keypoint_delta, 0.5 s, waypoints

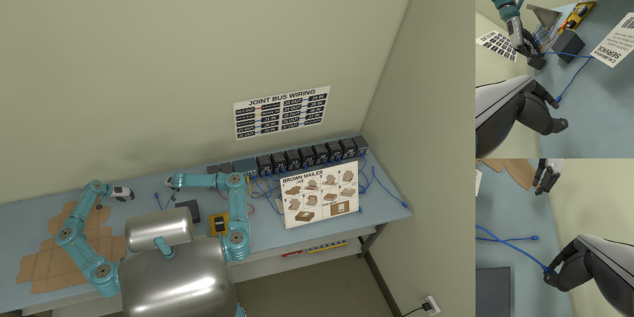R -408 1350 896, 12 98 18, -84 0 55, 3, tips 15 34 123, 16 60 125, 6 45 63. L -670 1369 851, -6 98 17, -95 0 -30, 14, tips 15 -26 125, 15 -67 126, 7 -43 74. Base. Camera 1492, -4 78 63, 100 5 0

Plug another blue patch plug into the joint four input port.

R455500485494500505500500498t502515495i502484494m500500501 L500500500496500498504500501t500500500i500500500m500500500 B501499455
